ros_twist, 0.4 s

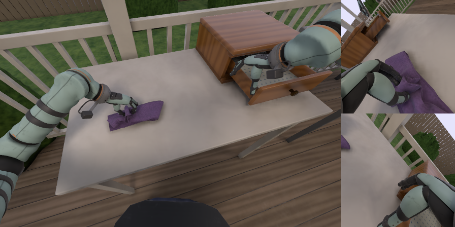R 545 -218 944, 0 0 -100, 92 40 0, 81, tips 12 -10 103, 18 88 104, 4 90 105. L 500 188 814, 0 0 -100, -39 92 0, 24, tips 13 -21 104, 18 -58 105, 3 -58 105. Base. Head 2 41. Camera 208 3 1244, 56 3 -83, 4 -100 -1

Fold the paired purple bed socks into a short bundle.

right_twist: {linear: {x: 0.000, y: 0.000, z: 0.000}, angular: {x: 0.00, y: 0.00, z: 0.00}}
right_gripper: {position: 0.081}
right_thumb: {thumb_x: 0.000, thumb_y: 0.000, thumb_z: 0.000}
right_index: {index_x: 0.000, index_y: 0.000, index_z: 0.000}
right_middle: {middle_x: 0.000, middle_y: 0.000, middle_z: 0.000}
left_twist: {linear: {x: 0.005, y: -0.013, z: 0.105}, angular: {x: 0.00, y: 0.00, z: 0.00}}
left_gripper: {position: 0.026}
left_thumb: {thumb_x: 0.000, thumb_y: 0.004, thumb_z: 0.000}
left_index: {index_x: 0.000, index_y: -0.003, index_z: -0.001}
left_middle: {middle_x: 0.000, middle_y: 0.000, middle_z: 0.000}
cmd_vel: {linear: {x: 0.000, y: 0.000}, angular: {z: 0.000}}
head: {pan: 0.00, tilt: 0.00}
